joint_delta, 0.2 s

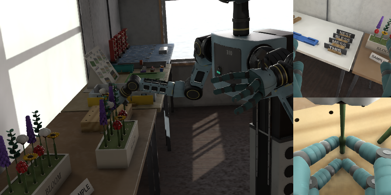R joints -6 30 33 91 17 -54 106, 453 -652 94, 55 -49 -67, -66 -75 0, 5, tips 18 -10 131, 19 11 132, -19 6 132, -19 -7 131. L joints -12 30 70 141 -98 81 -92, 376 428 437, 96 -14 -23, -11 -99 13, 112, tips 19 66 131, 19 -66 131, -19 -66 131, -19 66 131. Torso joints 770. Base. Camera 900 1300 752, -31 -90 -29, -94 35 -8

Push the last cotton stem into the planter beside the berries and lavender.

R500500500500500500500495t500509495i500484492m500482491r500518491 B500500500
